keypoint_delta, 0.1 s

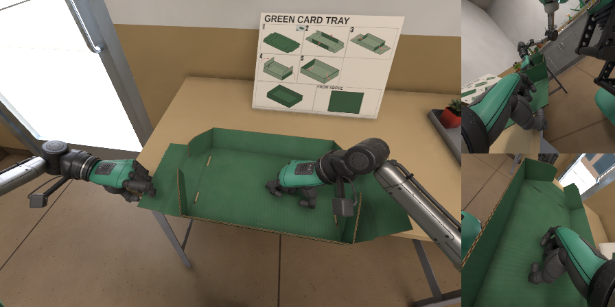R 134 483 276, 5 100 -2, -90 5 44, 26, tips 17 18 107, 17 74 105, 6 43 74, -10 40 66, -22 39 60. L -219 473 281, 54 84 -9, -83 54 14, 26, tips 16 -18 107, 16 -75 108, 6 -44 75, -10 -40 66, -21 -39 59. Base. Head 10 40. Camera 1281, -2 74 67, 100 2 0

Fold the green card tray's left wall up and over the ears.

R498517501514496491501501497t500500500i498514507m499500500r499500500l500500500 L511518500496503501504498499t500500501i500500500m500500500r500500500l499500500 B500500500 E500500
